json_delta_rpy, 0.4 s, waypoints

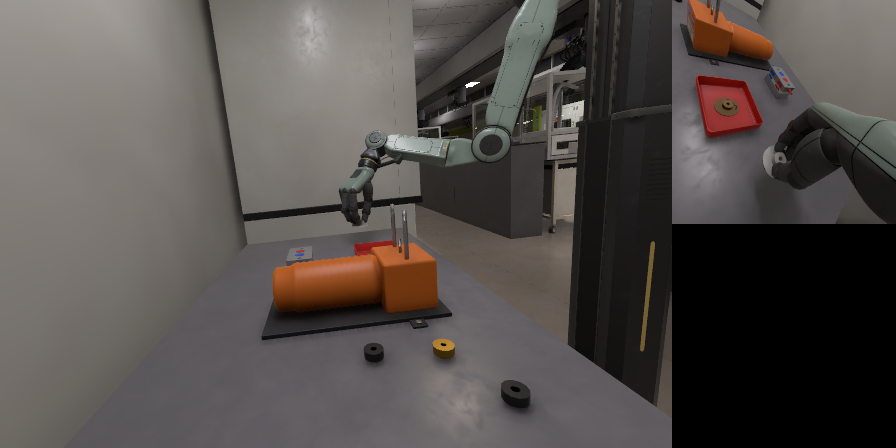R 578 26 87, 1 0 -100, 58 81 0, 15, tips 20 39 149, 31 74 150, 8 72 150, -13 52 67. Camera 391 964 260, 27 -94 -19, -96 -26 -10

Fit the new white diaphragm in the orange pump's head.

{"arm": {"position": {"x": -52.7, "y": 142.9, "z": 58.4}, "rotation": {"roll": 0.2, "pitch": 0.3, "yaw": 0.1}, "grip": 0.01, "thumb": {"thumb_x": 1.0, "thumb_y": 8.1, "thumb_z": -2.0}, "index": {"index_x": -0.8, "index_y": -4.5, "index_z": -1.2}, "middle": {"middle_x": -0.2, "middle_y": -4.0, "middle_z": -1.4}, "ring": {"ring_x": 0.0, "ring_y": 0.1, "ring_z": 0.0}}}
